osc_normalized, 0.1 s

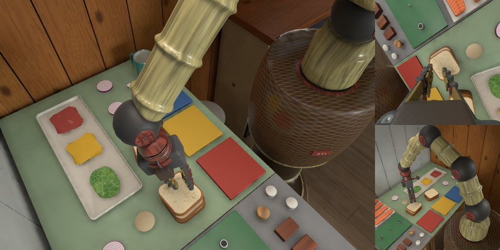R 327 -449 124, -3 25 -97, 14 -96 -26, 27. Base. Camera 616 -441 759, -59 2 -80, 4 100 0

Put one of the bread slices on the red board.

[0.023, -0.027, -0.010, -0.006, -0.001, 0.117, 0.59, 0.000, 0.000, 0.000]
